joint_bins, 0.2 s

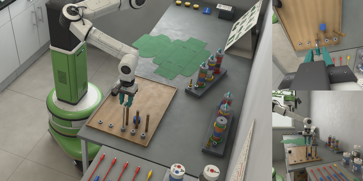R joints 122 91 -116 127 75 -69 -82, 473 -392 986, 0 0 -100, 100 -1 0, 32. Torso joints 546. Base. Camera 936 -1534 2121, -26 71 -65, 92 39 6

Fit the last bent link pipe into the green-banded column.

128 126 126 127 125 129 128 88 128 128 128 128
